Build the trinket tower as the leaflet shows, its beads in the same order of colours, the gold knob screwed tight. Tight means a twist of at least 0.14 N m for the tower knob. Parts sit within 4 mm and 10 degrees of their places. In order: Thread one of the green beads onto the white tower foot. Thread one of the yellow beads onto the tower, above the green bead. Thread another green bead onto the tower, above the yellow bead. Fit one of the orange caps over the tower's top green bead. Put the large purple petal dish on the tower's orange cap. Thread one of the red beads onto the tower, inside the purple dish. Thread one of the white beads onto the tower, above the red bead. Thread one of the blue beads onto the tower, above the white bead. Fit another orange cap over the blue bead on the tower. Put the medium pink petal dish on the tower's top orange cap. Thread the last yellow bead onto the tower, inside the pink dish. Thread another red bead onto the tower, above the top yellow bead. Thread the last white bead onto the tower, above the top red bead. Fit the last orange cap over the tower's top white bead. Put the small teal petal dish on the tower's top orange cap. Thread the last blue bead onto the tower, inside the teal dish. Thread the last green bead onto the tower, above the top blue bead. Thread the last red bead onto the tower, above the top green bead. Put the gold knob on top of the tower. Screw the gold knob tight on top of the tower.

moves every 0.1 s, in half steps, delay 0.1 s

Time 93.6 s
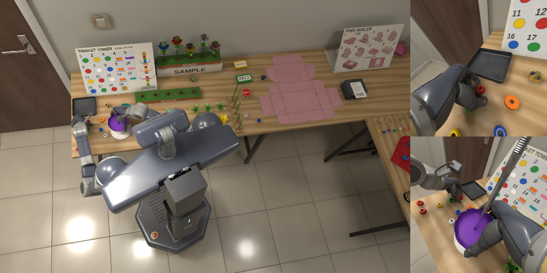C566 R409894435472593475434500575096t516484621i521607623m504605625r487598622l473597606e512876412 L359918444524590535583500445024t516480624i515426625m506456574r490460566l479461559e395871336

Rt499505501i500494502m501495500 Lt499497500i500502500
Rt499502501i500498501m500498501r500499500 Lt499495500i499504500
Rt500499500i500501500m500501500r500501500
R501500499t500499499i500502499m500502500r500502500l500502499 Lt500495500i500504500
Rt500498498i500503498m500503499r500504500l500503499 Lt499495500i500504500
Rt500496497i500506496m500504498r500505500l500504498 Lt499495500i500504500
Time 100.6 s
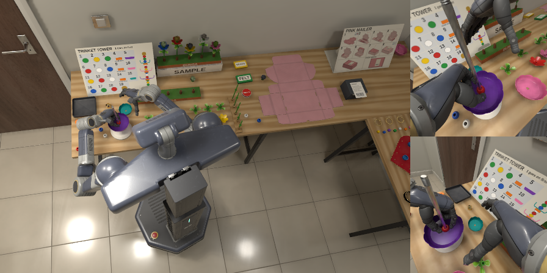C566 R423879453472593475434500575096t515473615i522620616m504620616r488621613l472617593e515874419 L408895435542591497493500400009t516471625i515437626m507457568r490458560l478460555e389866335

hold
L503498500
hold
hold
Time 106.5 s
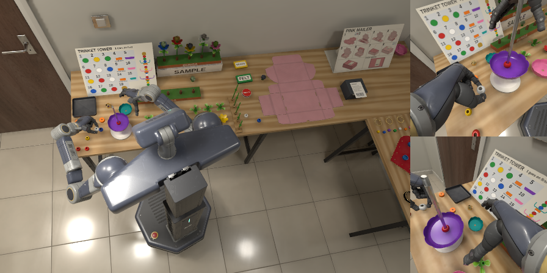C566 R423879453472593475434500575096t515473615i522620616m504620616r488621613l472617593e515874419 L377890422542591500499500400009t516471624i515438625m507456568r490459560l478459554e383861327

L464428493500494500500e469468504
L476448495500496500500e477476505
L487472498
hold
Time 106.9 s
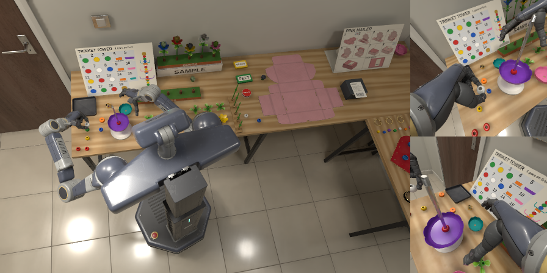C566 R423879453472593475434500575096t515473615i522620616m504620616r488621613l472617593e515874419 L371879422542591501503500400009t516471624i515438625m507456568r490459560l478459554e378856327

hold
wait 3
L504500499
hold
hold
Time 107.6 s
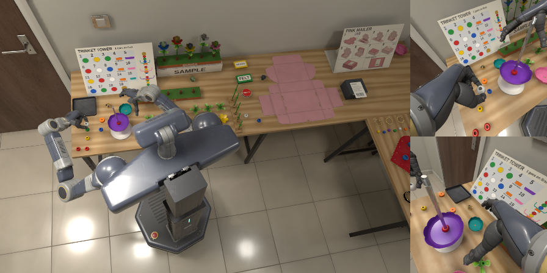C566 R423879453472593475434500575096t515473615i522620616m504620616r488621613l472617593e515874419 L371879422542591501503500400009t516471624i515438625m507456568r490459560l478459554e378856327

hold
B500500496
B500500484
B500500466
B501500451
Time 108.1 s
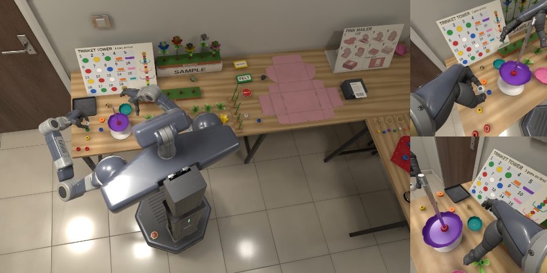C566 R426879455471593476437500577096t515473615i522620616m504620616r488621613l472617593e519874417 L374879425542591500499500400009t516471624i515438625m507456568r490459560l478459554e378856333

B501499440
B501499435
B501499435
B501500441
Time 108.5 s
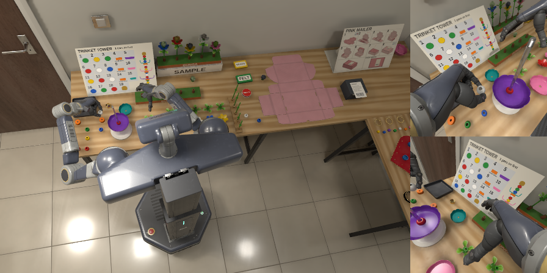C566 R448879466467593482452500588096t515473615i522620616m504620616r488621613l472617593e532874411 L391879446541591492481500402009t516471624i515438625m507456568r490459560l478459554e378856355

B500500451
B500500465
B500500483
hold
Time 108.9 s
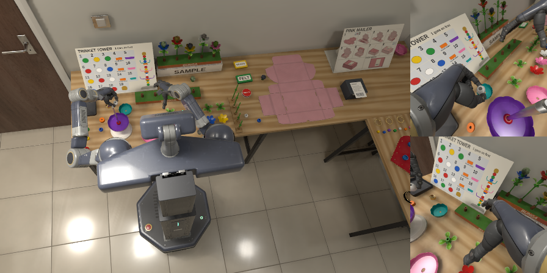C566 R465879470465593486464500593096t515473615i522620616m504620616r488621613l472617593e540874406 L406879458540591486468500405009t516471624i515438625m507456568r490459560l478459554e380856367

hold
Rt500501500i499500500 B500500500
Rt500502502i498498502m500489503r500496501
Rt501506505i496493505m500456499r500472505l500488508
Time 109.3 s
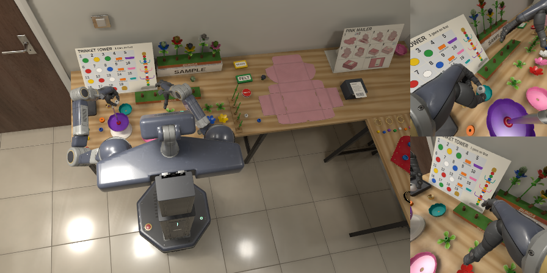C566 R465879470465593486464500593096t515474615i521620616m504620616r488621613l472617593e540874406 L405879458540591487468500405009t516471624i515438625m507456568r490459560l478459554e380856367

Rt501510507i496488507m501432477r501432488l503454513
Rt501512506i496488506m502442460r502430464l507429490
Rt500509503m502470465r502455451l506440460
Rl505472457
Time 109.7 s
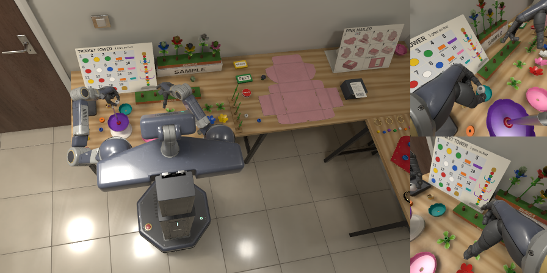C566 R465879470465593486464500593075t516486622i516607623m506546583r489543581l478543586e540874406 L406879458540591487468500405009t516471624i515438625m507456568r490459560l478459554e380856367

Rm500498493l501495478
Rm500499495r500500496
Rr500500498l501500498
hold
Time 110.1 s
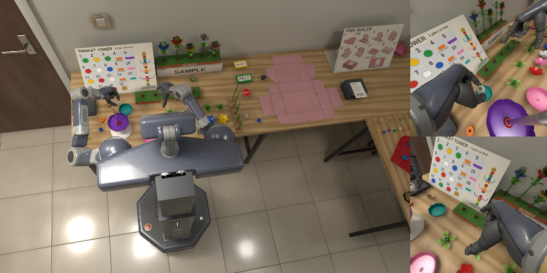C566 R465879470465593486464500593072t516488622i515606624m506544575r490540567l479538564e540874406 L406879458540591487468500405009t516471624i515438625m507456568r490459560l478459554e380856367

Rl500500498
Rl500500498
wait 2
Rl500501499
hold
R504498499t500506502i500498501 L503496497
R526492498500502500500t500518502i500490502 L502478496
R555484495t500518501i500489501 L502452493
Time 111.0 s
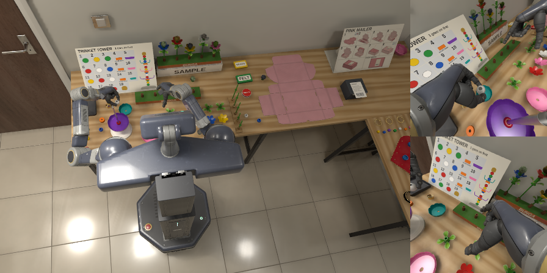C566 R465879470465593486464500593068t515491624i515604624m506543574r490540566l478539560e540874406 L406878458540591486468500405009t516471624i515438625m507456568r490459560l478459554e379855367

R581476494500504503500i500487500 L500424489
R598470492500506503500t500511500i500489500 L499408482
R607468492500506500500t499513500i499487500 L497404470e472460502
R608468493500506500500t500508500i500487500 L493410457e472464490
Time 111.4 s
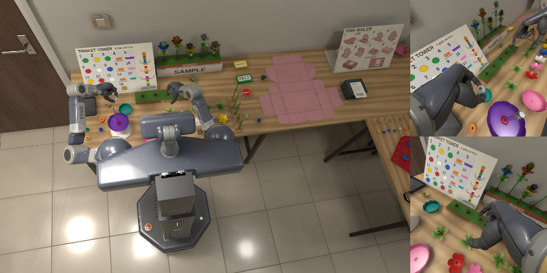C566 R483873469463592488468499595040t515511624i515587625m506543574r490540566l478539560e545876400 L405862455540591487468500405009t516471624i515438625m507456568r490459560l478459554e375849368

R606470495500506500500t500504500i500490500 L490422442e477474478
R605470493500506500500t500502500 L488436430i501505498l501500501e483484467
R605468493497506500500 L487454433t500495499i501506498l501500500
R606468495497506500500t500499500i500498500 L491470446t500494499i501507498r500500499
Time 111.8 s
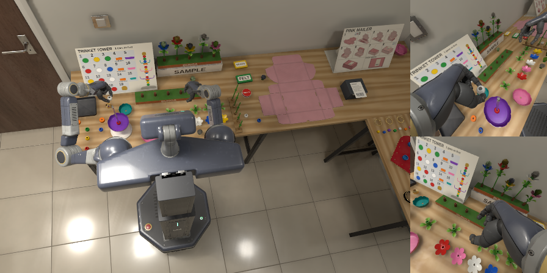C566 R506867468463592490472499596027t515518624i515575625m506543574r490540566l478539560e549876398 L402846442539591487469500405009t516472624i515438625m507456568r490459560l479459555e371845361

R606470495500506500500t500504499i500493499m500500498r500500498l501500498 L496486469t501493499m500499499r500499499l500500499
R606470495500506500500t500501500i500499500m500501500r500500499l501500500 L500496489t501494499m500499498r500499498l500500499
R606468495499506501500t500501500m500500501r500500501 Lt500495499i500504499
R606468495499506501500m500500501r500500501 Lm499500500r500500501
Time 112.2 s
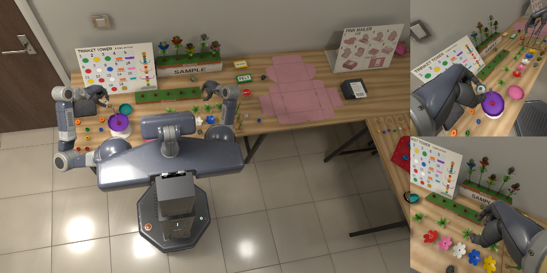C566 R529860467462592491477499597024t515519624i515572625m506544574r490540565l479539559e556874401 L401843437540591487468500405010t516472625i515438625m507455566r490458559l478459554e371845359

R605470493500508500500e553478514 Ll501500501
R605470493500508500500e572472502 Lt500496499m500501502
R607468492500506500500e584466491
R606468495500506500500e587460483
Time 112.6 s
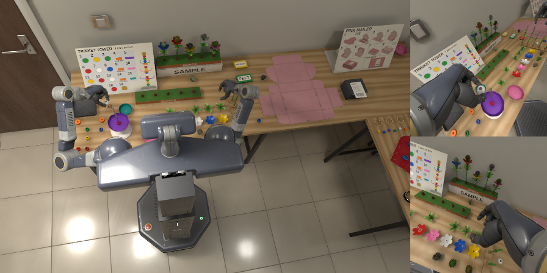C566 R552853467461592493482499598025t515519624i515574625m506543574r490540566l479539560e570868401 L402843437540591487468500405010t516472624i515438625m506456567r490458560l479459554e371845359

R605470493500506500500e587454474
R605470493500506500500e585450468
R605476493499508501500e578448461
R605486493500508503500e569448453
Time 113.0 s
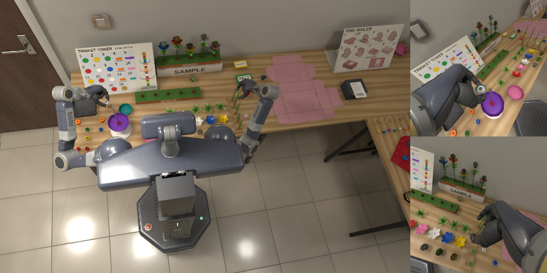C566 R575847466460592495487500599025t515519624i515574625m506543574r490540566l479539560e589858394 L402843437540591487468500405009t516472624i515438625m507457568r490458560l479459554e371845359

R604510492501508501500e549462453
R599538493500508500500e524484464
R582564495500510500500e501508475
R561582496500508500500 L499498499
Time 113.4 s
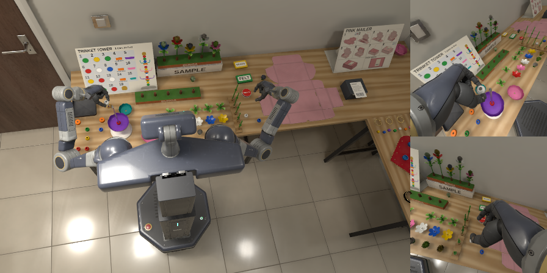C566 R597851465459591497493500600025t515519624i515574625m506543574r490540566l479539560e595853386 L402843437540591487468500405009t516472624i515438625m507457568r490458560l479459554e371845359

R547596495500508500500
R537600496501508499500
R534602496501506499500
R534602496500506500500
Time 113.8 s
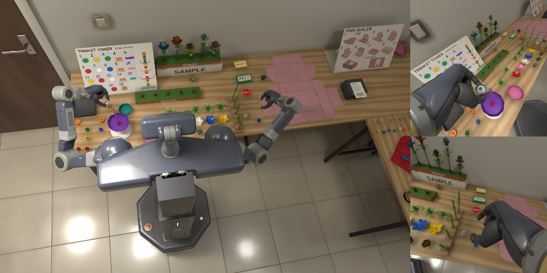C566 R607872464458591500498500600025t515519624i515574625m506543574r490540566l479539560e590860383 L402843437540591487468500405009t516472624i515438625m507457568r490458560l479459554e370845359

R534598496500506500500
R533590497500506500500
R527578497500506500500
R521564497501506499500
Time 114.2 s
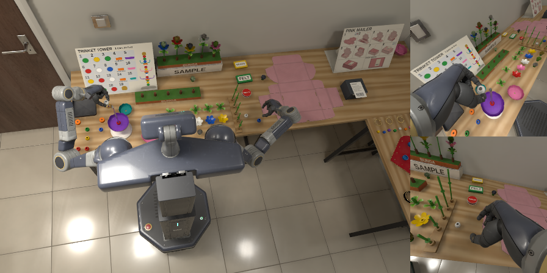C566 R615893464457590501503500600025t515519624i515574625m506543574r490540566l479539560e587863383 L402843437540591487468500405009t516472624i515438625m507457568r490458560l479459554e371845359

R517550498
R514540498499502499500
R511530498499502499500
R509520498500502500500
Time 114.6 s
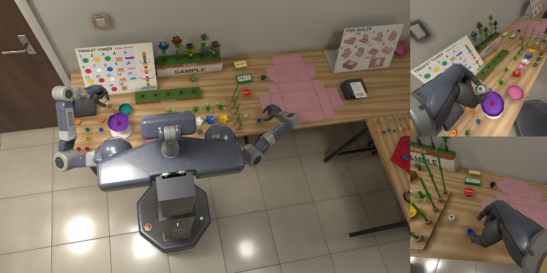C566 R618904464458591502505500600025t515519624i515574625m506543574r490540566l479539560e586863384 L402843437540591487468500405009t516472624i515438625m507457568r490458560l479459554e371845359

R504512499
R501508499
hold
hold
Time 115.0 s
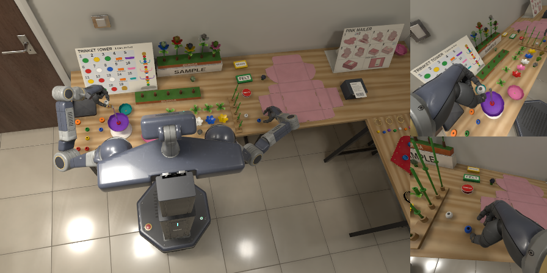C566 R619907464458590502506500600025t515519624i515574625m506543574r490540566l479539560e586863385 L402843437540591487468500405009t516472624i515438625m507457568r490458560l479459554e371845359

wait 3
R500498497
R500496497
hold
L497498497
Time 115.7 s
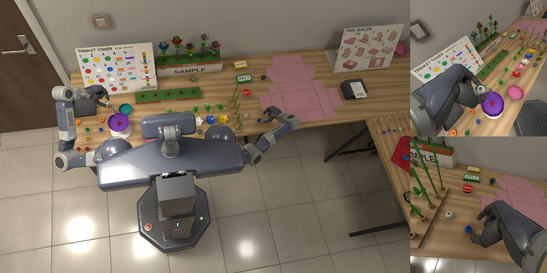C566 R619907464458591502506500600025t515519624i515574625m506543574r490540566l479539560e586863384 L402843437540591487468500405009t516472624i515438625m507457568r490458560l479459554e370845359

hold
hold
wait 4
R493516498 L514502495
R485532498 L526502493
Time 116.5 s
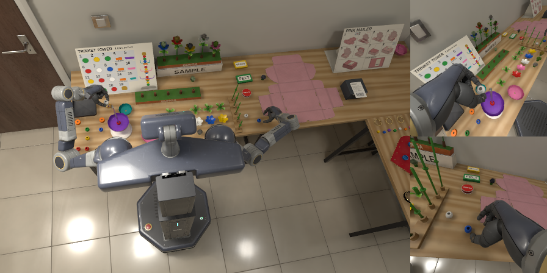C566 R619907464458591502506500600025t515519624i515574625m506543574r490540566l479539560e586863384 L402843437540591487468500405009t516472624i515438625m507457568r490458560l479459554e371846359

R479542498 L530504491
R480540499 L527504491
R483534499 L516504494
R489522500 L507506496
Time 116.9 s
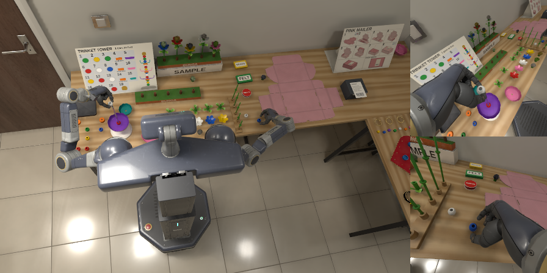C566 R615917464458591502506500600025t515519624i515574625m506543574r490540566l479539560e582866384 L408844435539591487468500405009t516472624i515438625m507457568r490458560l479459554e372848359

R493510498 L503506497
R499502499 L500506497
L499508499
L499510499
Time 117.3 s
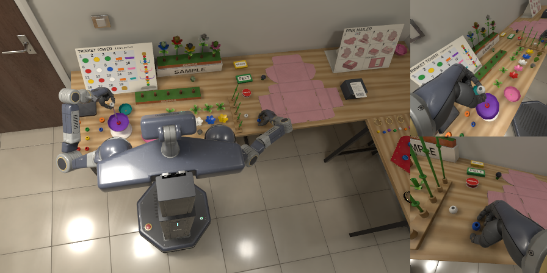C566 R614918464458591502506500600025t515519624i515574625m506543574r490540566l479539560e582866384 L408846435540591487468500405009t516472624i515438625m507457568r490458560l479459554e373849359

Ri499501500 L501514499
L501522499e506510489
L500538497e512518484
Rt500500501 L499556499e522530480
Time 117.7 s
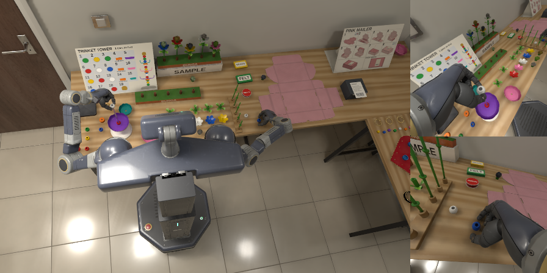C566 R614918464458591502506500600025t515519624i515574625m506543574r490540566l479539560e582866384 L408850435540591487468500405010t516472624i515438625m507457568r490458560l479459554e375852356

L500572500
L500584497
L500590497
Rt499500500 L500590497
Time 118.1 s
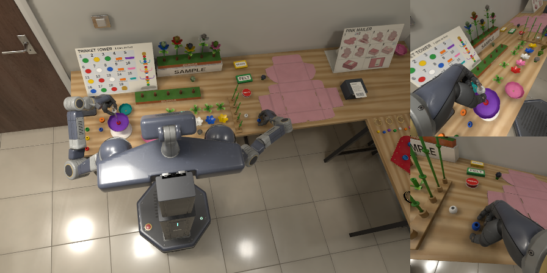C566 R614918464458591502506500600025t515519625i515575625m506543574r490540566l479539560e582866384 L408867435540591487468500405010t516472624i515438625m507457568r490458560l479459554e383861351

L500588500e538532479
L499582499e532526482
L500566497
Rt499500499 L501548499
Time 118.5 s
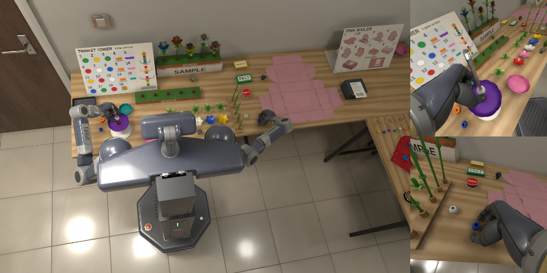C566 R614918464458591502506500600025t515519625i515575625m506543574r490540566l479539560e582866384 L408885435540591486468500405010t516472624i515438625m507457568r490458560l479459554e391868347

L500524500
hold
L500498497
hold
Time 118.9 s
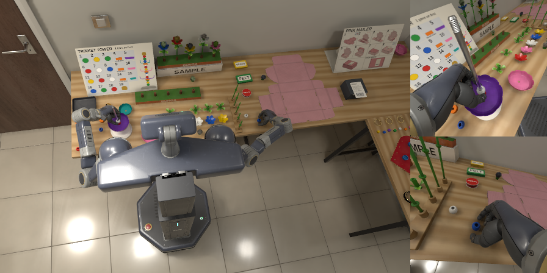C566 R614918464458591502506500600025t515519624i515575625m506543574r490540566l479539560e582866384 L408890435540591487468500405010t516472624i515438625m507457568r490458560l479459554e393869347

Rt499503500i500495500 Li500503499
Rt500504500 Lt500499500i500501500
Ri500494500 Lt500501500i500499500
Rt500504501i500494500 Lt500502500i500498500
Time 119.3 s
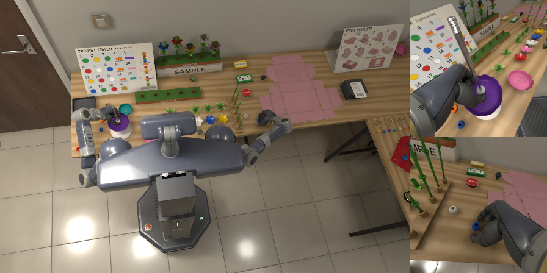C566 R614918464458591503506500600021t515522624i515572626m506543574r490540566l479539560e582866384 L408890435540591487468500405010t516473625i515438625m507457568r490458560l479459554e393869347

Ri500494500 Lt500504500i500497500
Rt500504500i500493499 Lt500505500i500496500
Rt499506500i500493500 Lt500511500i500487500m500500502r500500502l500500502
Lt500508500m500501503r500502503l500502503
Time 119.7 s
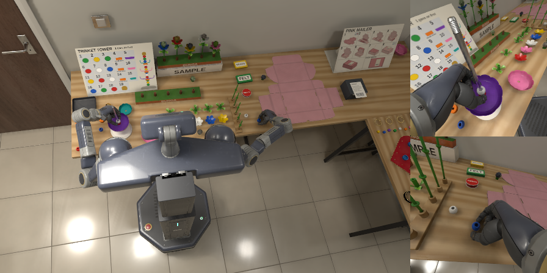C566 R614918464458591502506500600015t516525625i515565625m506543574r490540566l479539560e582866384 L408890435540591487468500405017t516477625i515434625m507456568r490458560l479459555e393869347

Rt499506500i500495500 Lm500500505r500502503
Rt499507499i501493499 Lr500501503l500501503
Ri501495498l500500499
Rt500510497i501492497m500500497r500500497l500500497 Lm499500501r500500502
